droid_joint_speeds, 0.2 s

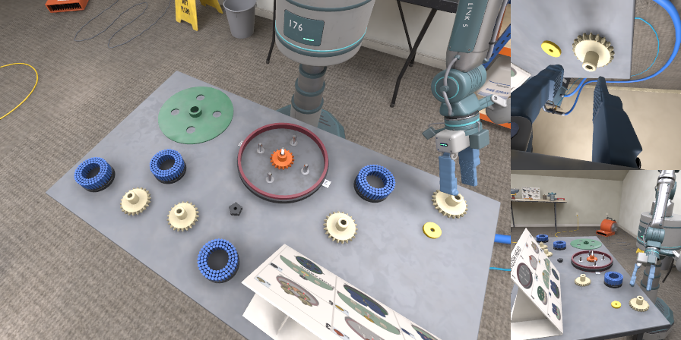R joints -56 64 94 -10 -19 5, 431 612 86, 33 58 -74, -87 49 0, 52. Torso joints 292. Base. Camera 965 369 694, -41 -31 -86, -54 84 -5

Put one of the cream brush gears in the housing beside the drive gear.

[0.01, 0.18, -0.28, -0.17, 0.10, 0.19, 0.43, 0.000, 0.000, 0.000, 0.00]
